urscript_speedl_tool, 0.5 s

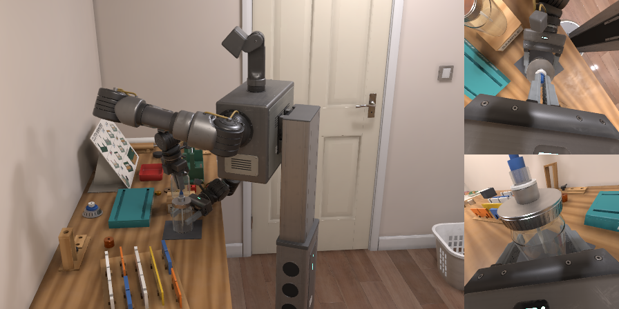R -211 959 1773, -68 24 -69, -71 0 71, 79. L -207 826 1778, 16 98 13, 64 0 -76, 6. Base. Camera 1016, 0 37 93, 100 1 0

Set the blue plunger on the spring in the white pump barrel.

speedl(in_tool([0.000, 0.000, 0.000, 0.00, 0.00, 0.00]), a=5) # right
rq_move(90) # right
speedl(in_tool([-0.006, 0.001, 0.022, 0.00, 0.00, 0.00]), a=5) # left
rq_move(255) # left
set_base([0.000, 0.000, 0.000])
